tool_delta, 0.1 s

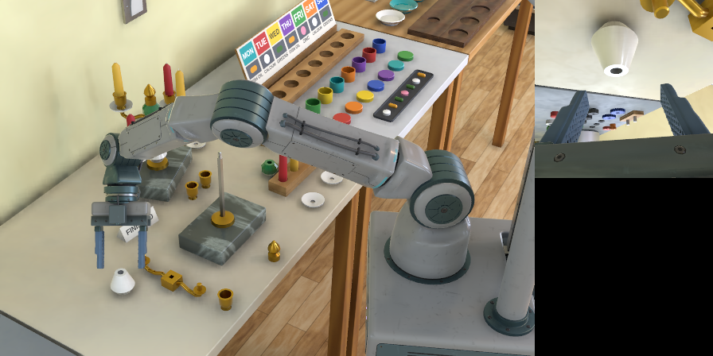R -297 1072 1149, 0 76 -65, 100 -1 -1, 71. Base. Camera 1153, 0 60 80, 100 1 0

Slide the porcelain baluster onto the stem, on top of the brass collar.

R504497499500500498500 B500500500
